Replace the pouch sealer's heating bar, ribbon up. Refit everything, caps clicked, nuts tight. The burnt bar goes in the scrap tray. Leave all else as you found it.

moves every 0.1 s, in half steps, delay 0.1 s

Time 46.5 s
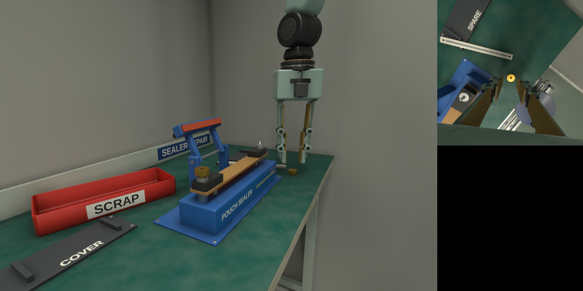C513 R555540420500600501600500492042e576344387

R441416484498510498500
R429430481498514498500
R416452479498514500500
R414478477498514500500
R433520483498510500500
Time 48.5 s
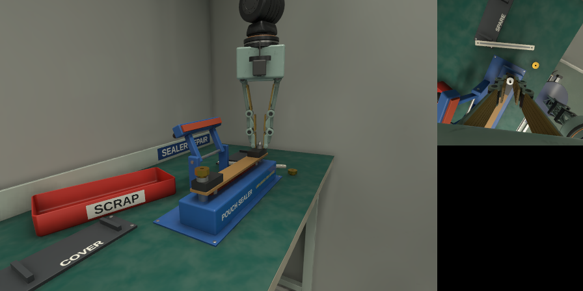C513 R529529413500600500597500476019e564339373

R500476500
R502454502
R503436504
R513438518498502500500
R530456542498504498500
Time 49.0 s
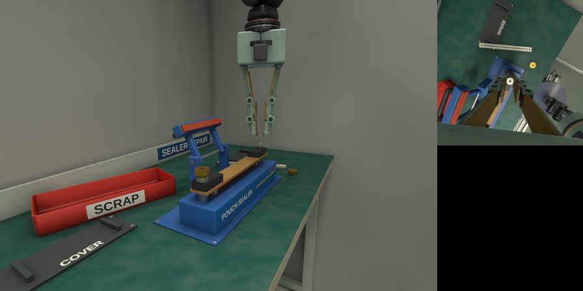C513 R530518414500600501597501476019e569333368

R543492567498506500500
R549530578500508500500
R546556585502510500500
R538564586502510498500
R528564589504508497500
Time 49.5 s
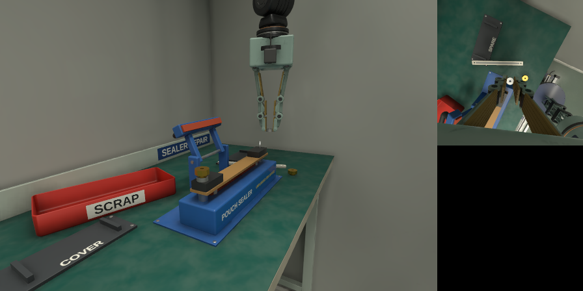C513 R541522432499600498595500470019e577336378

R517566593506508499500
R509568592506508499500
R504574586506508499500
R502578570504506499500
R503580548
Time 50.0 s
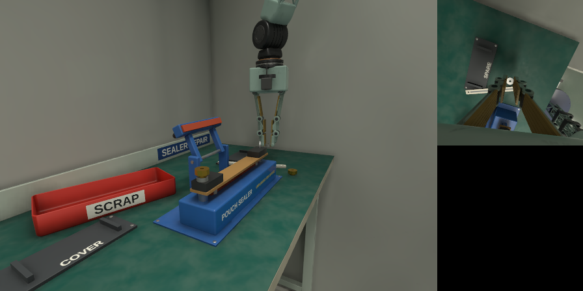C513 R544540455501600498593499463019e575354399

R500568526506502501500
R499548510
R500524502
R500510498
hold
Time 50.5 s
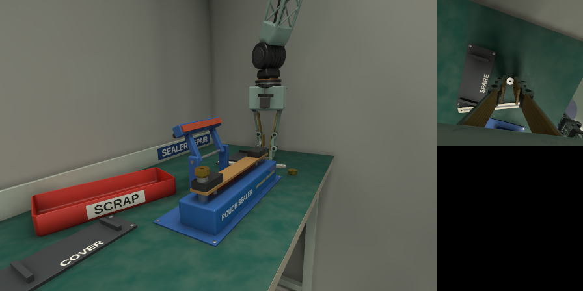C513 R544552460500600500592500462019e573366408

hold
R500502500
hold
hold
R500502500500500500517
hold
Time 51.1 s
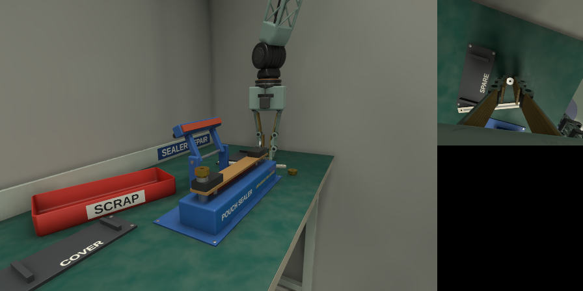C513 R544552460500600500592500462019e573366408

hold
hold
hold
hold
R500488498
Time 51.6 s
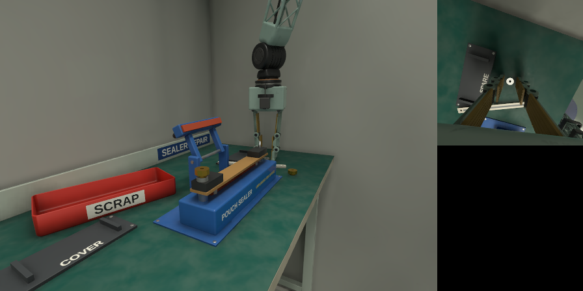C513 R544553460500600500592500462036e573366408

R500468498
R498444484500502500500
R496428458500504500500
R494426430500506500512
R496438410500508500500
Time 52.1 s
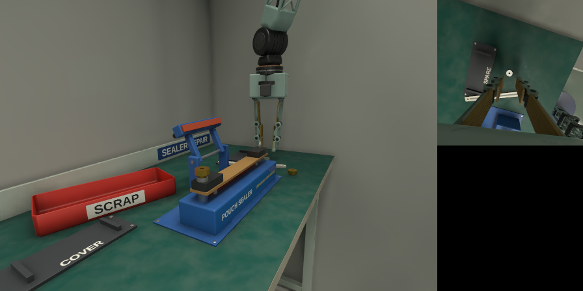C513 R544540454500600501592501460036e574357401

R491452402498508498500
R480458400496508499500
R470458401496510499500
R461460404496510499500
R451466408496508499500
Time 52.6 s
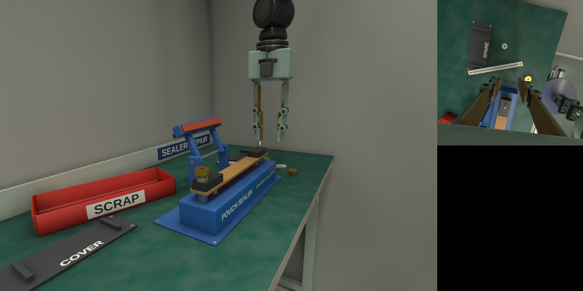C513 R539527428500600502588501452048e573341382

R444476413496508499500
R450502426496508501500
R465534452
R483552476494502501500
R493546493
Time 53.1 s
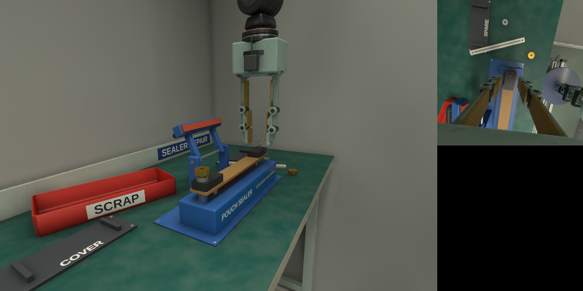C513 R528527410501600502585501447048e564336369

R498526498
R500510500
hold
hold
hold
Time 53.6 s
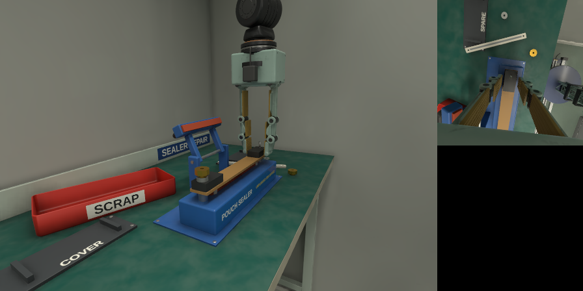C513 R527532410500600500585500447048e561341373

hold
R500502500500500500460
R500502500500500500460
R500500500500500500460
R500498500500500500460
R500500500500500500466
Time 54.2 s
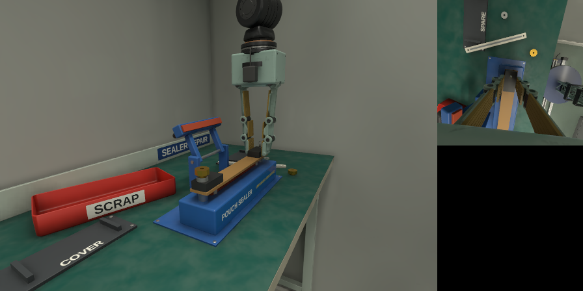C513 R527532410500600500585500447033e561341373

hold
R500492500
R500476500
R500460500
R500452500
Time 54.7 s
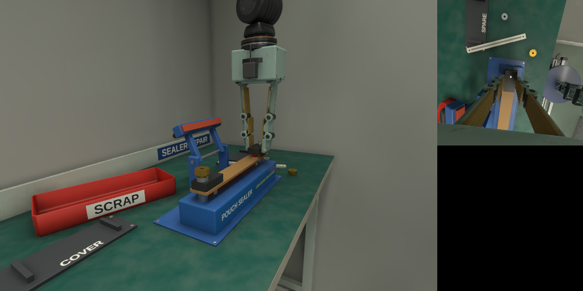C513 R527529409500600500585500447033e562340371

R503442504500502498500
R509430509500504498500
R529436522500512500500
R554462543498522500500
R569498559498530500500
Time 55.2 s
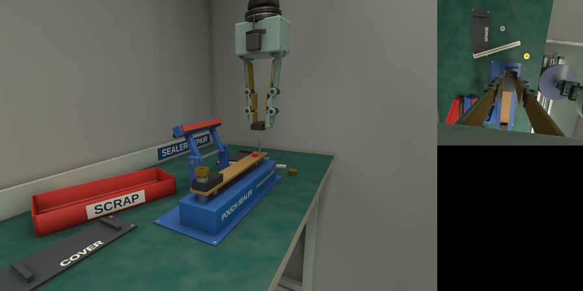C513 R531513413500600501581501442033e571330364

R573524565500532498500
R572540567502532498500
R566546572504532497500
R561546576504534497500
R554546581504534497500
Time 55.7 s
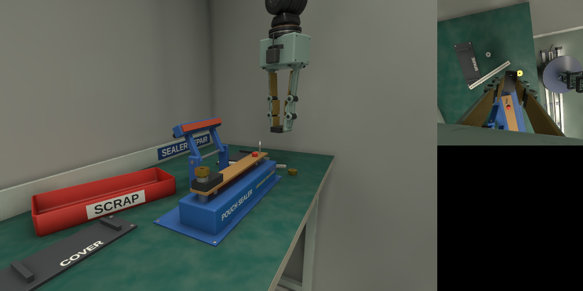C513 R550521431499600499561499420033e581334378

R548550586504532497500
R542552587504530497500
R535560580504528497500
R530574569504526497500
R521582552506518499500
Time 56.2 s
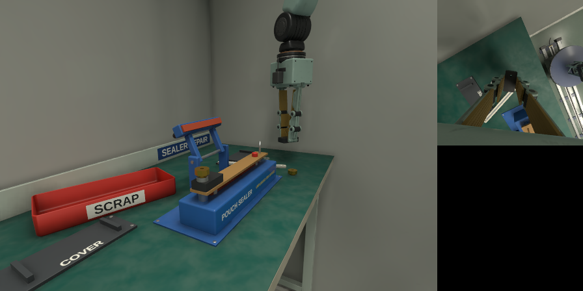C513 R561535452500600498536498407033e586347397

R513580533506510499500
R504564516
R501546504504502499500
R500526498
hold
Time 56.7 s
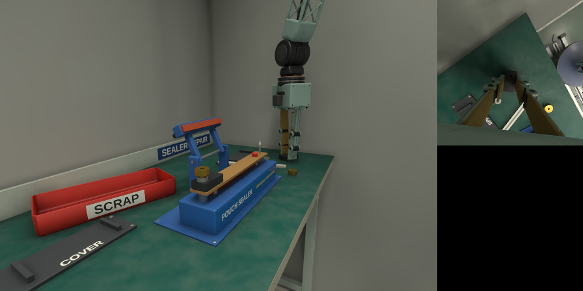C513 R564551458501600499528499404033e585361410

hold
hold
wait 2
R500500500500500500515
hold
hold
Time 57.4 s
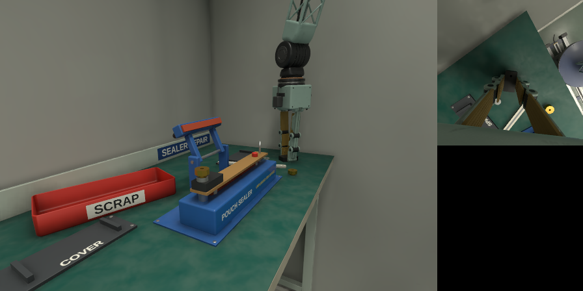C513 R564552458500600500529500404033e584362410

hold
hold
hold
R500490500
R500472498
R494450485500506500500
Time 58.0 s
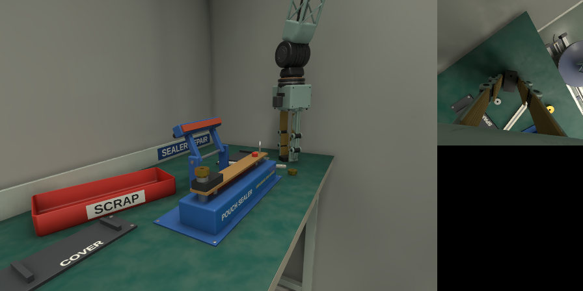C513 R564552458500600500529500404048e585361410

R484436460500520500500
R473436435500532500500
R466446414500540500500
R463462404498546500494
R462472398496548499500
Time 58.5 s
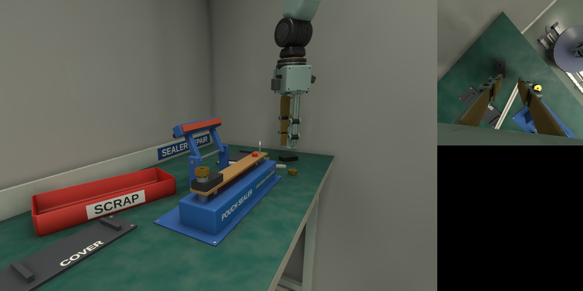C513 R559537446500600501508501400048e583347396

R460476400496548501500
R458478399496548501500
R456478399496550501500
R450480400496550501500
R448480402496550501500
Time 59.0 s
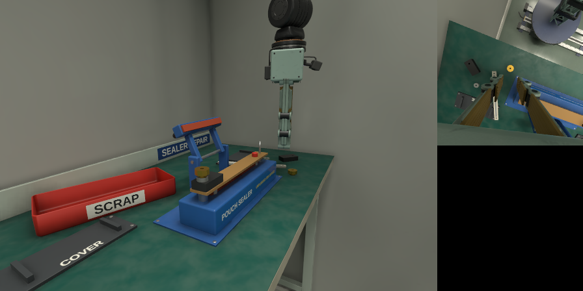C513 R548530419500600502463502407042e575337378

R445480407496550501500
R439480409494550501500
R435480410494550501500
R432478412496550503500
R428478415496550503500
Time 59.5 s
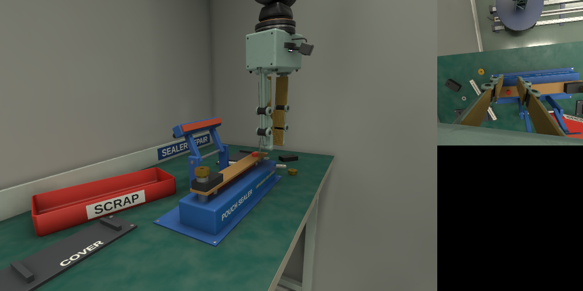C513 R533524394501600502425502434042e565331360

R424480420496550503500
R419480424496550503500
R417480425496550503500
R417484425494548503500
R415492425494548503500
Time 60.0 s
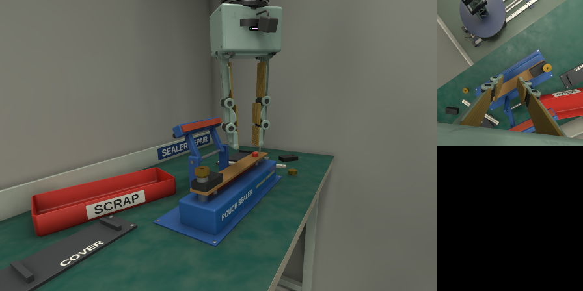C513 R513518373501600502403502475042e556328342

R415502425496550503500
R427518435496542503500
R447538453497530505500
R468548476497518505500
R486544490
